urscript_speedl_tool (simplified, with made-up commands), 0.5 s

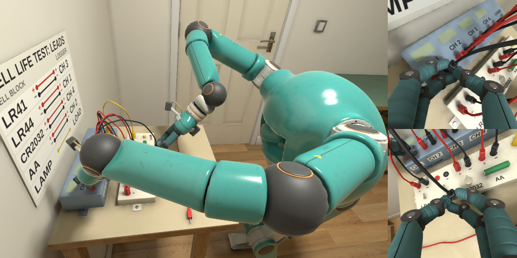R -69 425 525, -63 76 -16, 8 27 96, 0, tips 0 -9 145, 12 11 147, -12 -2 142. L -225 430 408, -38 76 53, 56 -26 78, 0, tips 0 8 145, 12 -12 147, -12 2 143. Base. Camera 526, 5 55 83, 100 -8 0

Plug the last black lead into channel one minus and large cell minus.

right: speedl(in_tool([0.000, 0.000, 0.000, 0.00, 0.00, 0.00]), a=5)
right: rq_move(255)
right: set_thumb([0.000, 0.000, 0.000])
right: set_index([0.000, 0.000, 0.000])
right: set_middle([0.000, 0.000, 0.000])
left: speedl(in_tool([-0.017, -0.007, 0.023, 0.00, 0.00, 0.00]), a=5)
left: rq_move(255)
left: set_thumb([0.000, -0.007, -0.005])
left: set_index([0.000, 0.004, -0.005])
left: set_middle([0.000, 0.005, -0.004])
set_base([0.000, 0.000, 0.000])
